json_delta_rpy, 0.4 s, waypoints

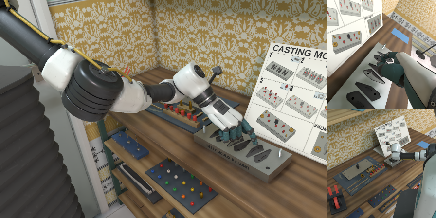R 264 -688 50, 15 -11 -98, -42 -91 4, 0, tips 36 81 95, 28 112 120, 5 40 74, -10 36 72, -22 38 72. Base. Camera -389 -767 522, 80 36 -48, 35 -93 -10

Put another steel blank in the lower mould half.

{"arm": {"position": {"x": 1.3, "y": 1.0, "z": 6.6}, "rotation": {"roll": 0.0, "pitch": 0.0, "yaw": 0.5}, "thumb": {"thumb_x": -2.7, "thumb_y": -3.0, "thumb_z": 0.4}, "index": {"index_x": 0.0, "index_y": -2.8, "index_z": 1.5}, "middle": {"middle_x": 0.2, "middle_y": 0.2, "middle_z": -9.5}, "ring": {"ring_x": 0.2, "ring_y": 1.4, "ring_z": -11.9}, "little": {"little_x": -0.3, "little_y": -0.6, "little_z": -17.4}}}
